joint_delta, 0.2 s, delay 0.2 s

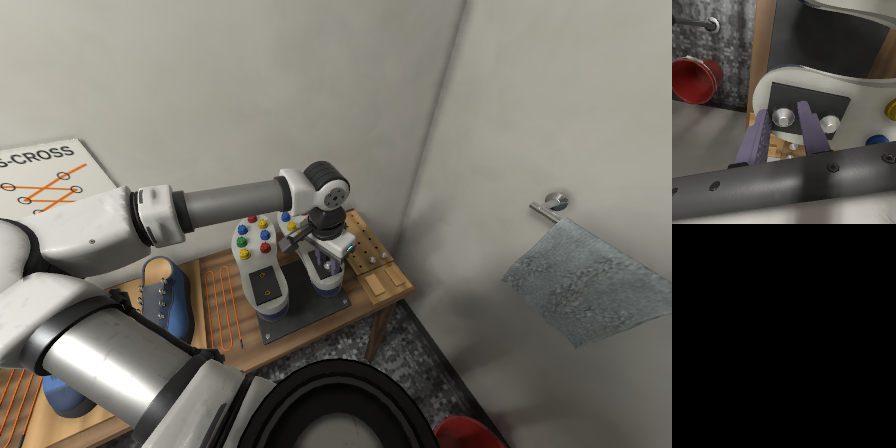R joints -75 109 84 135 73 81 -21, 570 26 176, 0 0 -100, 63 78 0, 30. Torso joints 659. Base. Camera 250 2 640, 70 1 -72, 2 -100 0

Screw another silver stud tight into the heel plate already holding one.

R499500498498496501008501 T499 B500500500
